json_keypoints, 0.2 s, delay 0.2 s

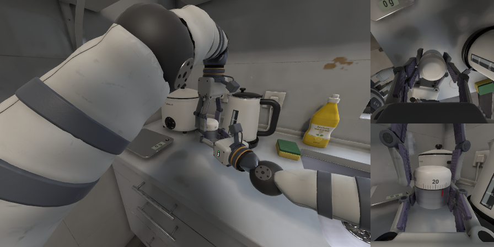R 552 214 97, 52 85 0, 85 -52 0, 59. L 547 205 144, 0 0 -100, 94 -33 0, 71. Camera 167 52 306, 77 51 -39, 56 -83 0
{"right": {"points": [489.4, 111.5, 97.2, 518.3, 234.5, 97.5, 585.9, 193.1, 97.5]}, "left": {"points": [546.5, 204.6, 263.5, 589.4, 189.9, 143.5, 503.9, 220.1, 143.5]}}

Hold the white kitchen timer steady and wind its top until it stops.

{"right": {"points": [489.3, 111.4, 97.5, 521.6, 232.4, 97.8, 582.5, 195.0, 97.8]}, "left": {"points": [546.9, 204.7, 263.9, 582.3, 192.1, 143.8, 510.9, 217.5, 144.0]}}
